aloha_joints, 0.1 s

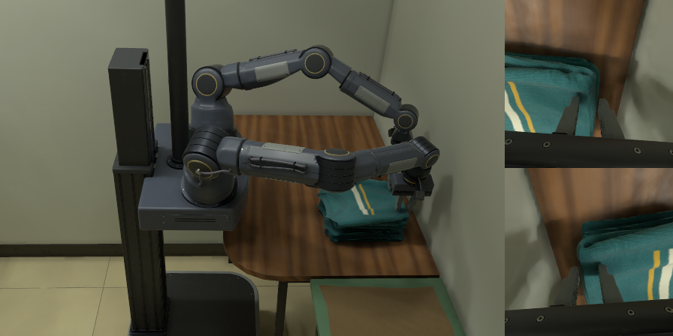R joints 19 76 56 56 114 -76 120, 636 -133 102, 0 18 -98, -100 1 1, 26. L joints -17 76 -3 43 -7 64 -71, 637 -25 101, -1 -18 -98, 100 -1 -1, 26. Torso joints 560. Base. Camera 118 -1476 1163, 4 82 -57, 100 -3 3
[-0.303, 1.332, -0.044, 0.748, -0.124, 1.122, -1.232, 0.23, 0.339, 1.327, 0.971, 0.975, 1.983, -1.326, 2.095, 0.24, 0.560, 0.000, 0.000, 0.000]

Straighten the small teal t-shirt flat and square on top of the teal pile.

[-0.307, 1.319, -0.044, 0.747, -0.125, 1.132, -1.231, 0.23, 0.338, 1.310, 0.976, 0.985, 1.984, -1.326, 2.101, 0.24, 0.560, 0.000, 0.000, 0.000]
